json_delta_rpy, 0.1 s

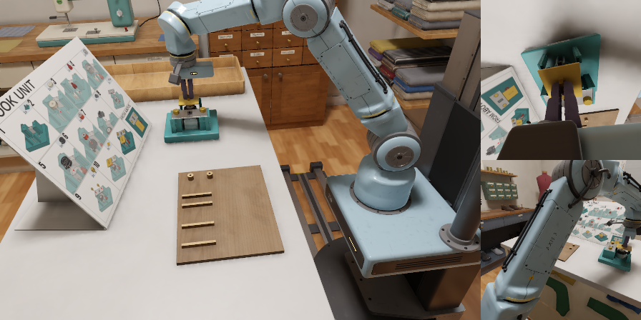R 577 -214 99, 0 0 -100, -100 2 0, 5. Camera 533 727 542, -8 -81 -59, -99 12 -3

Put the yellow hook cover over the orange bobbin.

{"arm": {"position": {"x": -0.2, "y": 0.1, "z": -1.5}, "grip": 0.02}}
